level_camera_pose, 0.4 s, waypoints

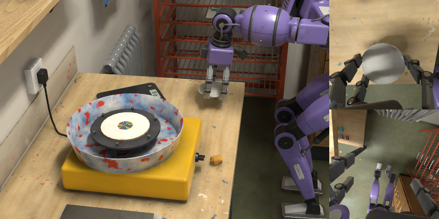R 67 747 2072, 0 100 0, 18 0 98, 128. L 132 944 1608, -14 99 0, -1 -1 100, 92. Camera 1888, -2 54 84, 100 3 0
R517687768500600500518500598128 L533736652486599500499499600092

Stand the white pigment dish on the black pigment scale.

R516687768500600500518500598128 L493731655486599499494500600083
